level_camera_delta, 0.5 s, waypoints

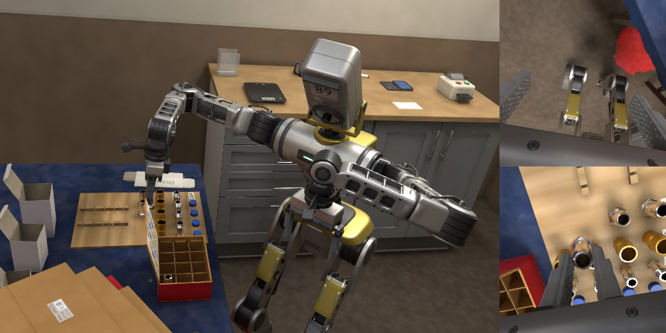R -208 853 1254, -12 99 -3, -17 0 98, 22. L 220 732 923, 0 100 0, -80 0 59, 110. Base. Camera 995, 5 50 86, 99 -11 0

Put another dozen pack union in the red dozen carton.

R562490424500500500478 L500500500 B500500500
